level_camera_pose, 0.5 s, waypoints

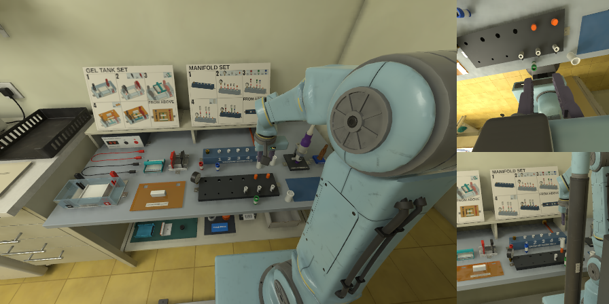R 118 430 410, 0 100 0, 100 0 9, 29. Base. Head -4 44. Camera 636, 0 70 72, 100 0 0
R529607353500600500600500509029 B500500500 E500500

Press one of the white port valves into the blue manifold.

R530640348500600500600500508029
